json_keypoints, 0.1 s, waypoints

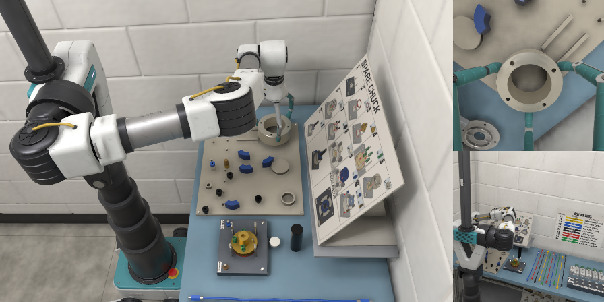R 496 238 45, 0 -1 -100, -20 98 -1, 103, tips 0 -56 199, 50 30 200, -50 30 200. Base. Camera 482 -727 1073, -10 64 -76, 99 5 -9
{"arm": {"points": [495.9, 238.7, 164.7, 508.1, 177.8, 45.2, 483.7, 297.9, 44.3], "thumb": [0.0, -55.6, 198.8], "index": [50.2, 30.4, 199.7], "middle": [-50.4, 30.0, 199.7]}, "base": [0.0, 0.0, 0.000]}

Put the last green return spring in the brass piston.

{"arm": {"points": [495.2, 236.9, 166.5, 506.6, 184.2, 46.3, 485.0, 290.6, 46.7], "thumb": [0.0, -15.6, 191.9], "index": [-1.3, -0.8, 186.7], "middle": [0.8, -0.6, 186.8]}}
